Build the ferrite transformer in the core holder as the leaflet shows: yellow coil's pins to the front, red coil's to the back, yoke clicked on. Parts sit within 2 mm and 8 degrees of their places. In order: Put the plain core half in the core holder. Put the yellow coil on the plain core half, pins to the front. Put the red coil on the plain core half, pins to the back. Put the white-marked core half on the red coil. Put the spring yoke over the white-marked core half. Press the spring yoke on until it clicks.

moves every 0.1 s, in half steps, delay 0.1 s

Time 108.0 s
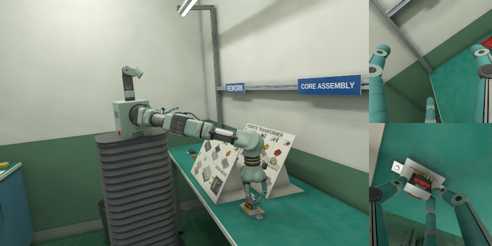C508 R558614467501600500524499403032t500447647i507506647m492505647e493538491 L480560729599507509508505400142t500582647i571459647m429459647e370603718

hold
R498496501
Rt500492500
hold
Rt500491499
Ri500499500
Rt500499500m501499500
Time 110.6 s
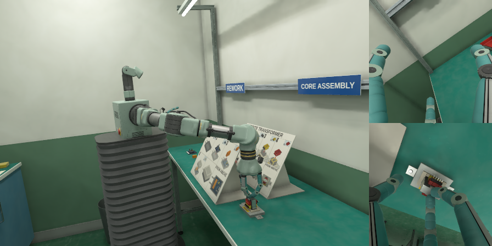C508 R556610474501600499524499403036t500440647i508504647m493504647e488536488 L480560729599507509508505400142t500582647i571459647m429459647e370602718

hold
hold
hold
hold
R498510501
R498496501503498503500
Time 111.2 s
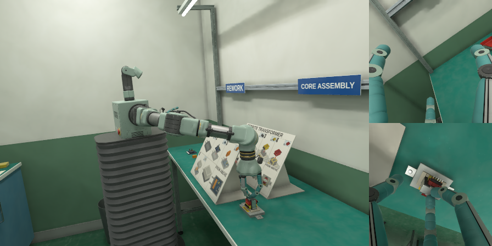C508 R556610474502600499523498403036t500440646i508504646m493504646e489536488 L480560730599507508508504400142t500582647i571459647m429459647e370603718

R499486498
R500478490
R505478470
R506484456
R506500458
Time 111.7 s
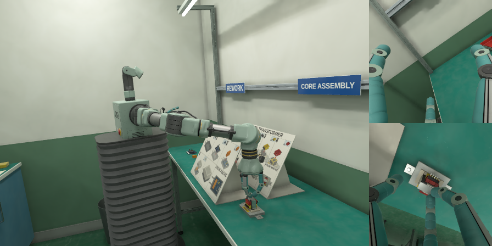C508 R557608471500600500524500403036t500440646i508505647m493504647e489535488 L480560729599507509508505400142t500582647i571459647m429459647e370603718

R505516470
R502526484498500500500
R499528496
R498524501
R497516505
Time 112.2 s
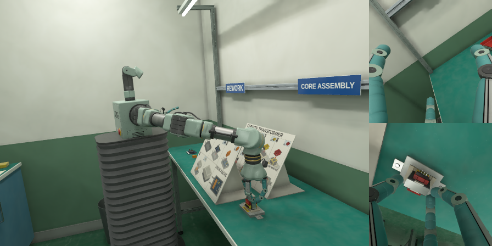C508 R558612466500600500524500403036t500440646i508505647m493504647e493537491 L480560729599507509508505400142t500582647i571459647m429459647e370602718

R497508505
hold
hold
hold
Rt500510500
hold
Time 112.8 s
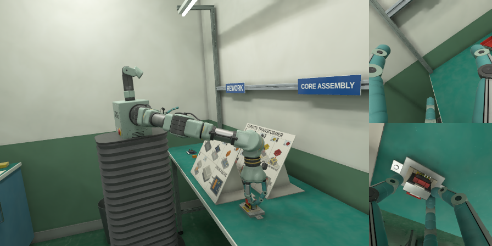C508 R558614467501600500524500403036t500440646i508505647m493504647e494538491 L480560729599507509508505400142t500582647i571459647m429459647e370602718

hold
Rt500505500
Rt500507500
Rt500508500
Rt500509500
Rm500499500
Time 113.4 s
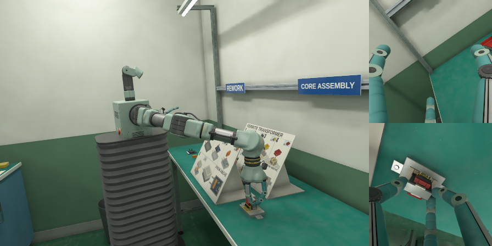C508 R558614467501600500524500403031t500448647i508506648m493505648e494538491 L480560729599507509508505400142t500582647i571459647m429459647e370603718

Rt500509499i500499500
hold
hold
hold
R498494500
R498492500
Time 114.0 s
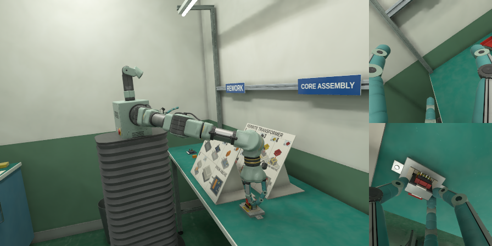C508 R558614467501600500524500403031t500450647i508507648m493507648e494538491 L480560729599507509508505400142t500582647i571459647m429459647e370603718

hold
hold
hold
R498498501
R498502501
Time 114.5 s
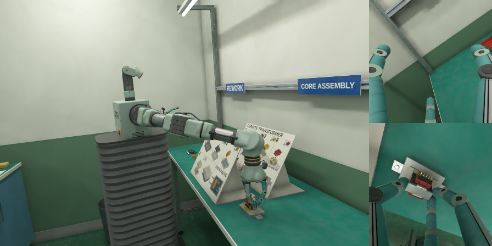C508 R558614467500600500524500403031t500450646i508507648m492507648e493538491 L480560729599507509508505400142t500582647i571459647m429459647e370603718

hold
hold
hold
R498498500t500499500i500498500m500498500
Rt500499500i500499500m500499500
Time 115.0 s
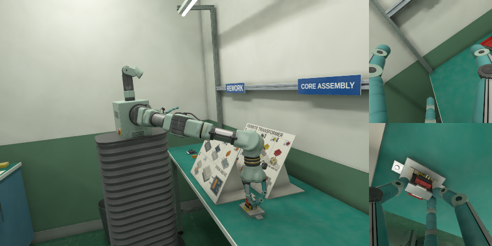C508 R558614467501600500524500403031t500450646i508507648m493507648e494538491 L480560729599507509508505400142t500582647i571459647m429459647e370603718

R498496500i501501500m499501500
Rt500499500i502502500m498502500
R496492501t500499500i503503500m496503500
R496490501t500497500i504503500m495503500
R498482501t500489500i517508499m483508499
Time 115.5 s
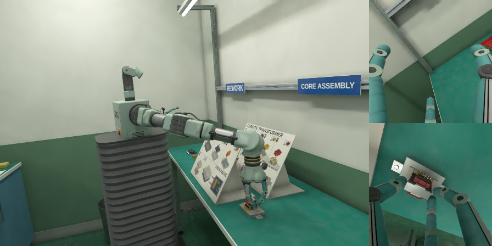C508 R558614467501600500524500403037t500446647i510508648m490508648e493538491 L480560729599507509508505400142t500582647i571459647m429459647e370603718

R498468501t500481500i530515499m471515499
R501436504500504498500t500476500i537520499m463520499
R503402507501510494500t500485500i529516499m470516499
R507366512499522487500t500494500
R507344516497530479500t500503500
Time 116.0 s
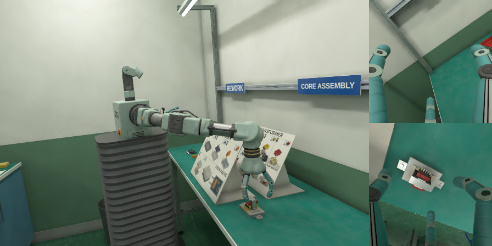C508 R559603467502600500521500402110t500421647i548528647m452528647e491536489 L480560729599507509508505400142t500582647i571459647m429459647e370603718

R495342511485522470500t500506500e429488461
R479348501470508462500t500506500e412504457 Le505504505
R465364492456492461500t500506500
R454378487445480462500t500506500
R458408488451478472500t500507500
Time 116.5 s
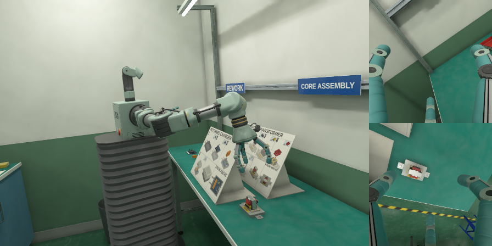C508 R557574467524596483511480403111t500429647i552530647m448530647e476534482 L480560729599507509508505400142t500582647i571459647m429459647e370603719

R471442493467484484500t500507500
R486472497t500507500
hold
hold
hold
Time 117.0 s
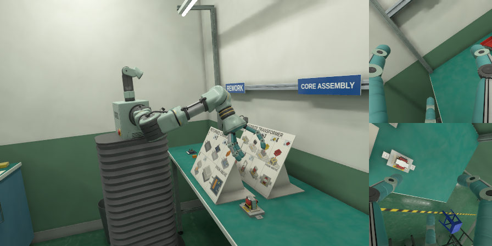C508 R553564466535588469517461409105t500439647i552530647m448530647e466535478 L480560729599507509508505400142t500582647i571459647m429459647e370603719

hold
hold
hold
hold
hold
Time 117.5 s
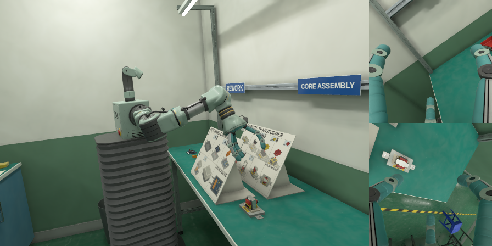C508 R553564465535588469517461409104t500439647i552530647m448530647e466535478 L480560729599507509508505400142t500582647i571459647m429459647e370603719

hold
hold
hold
hold
hold
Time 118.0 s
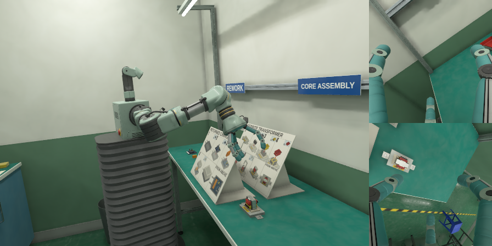C508 R553564465535588469517461409104t500439647i552530647m448530647e466535478 L480560729599507509508505400142t500582647i571459647m429459647e370603719

done
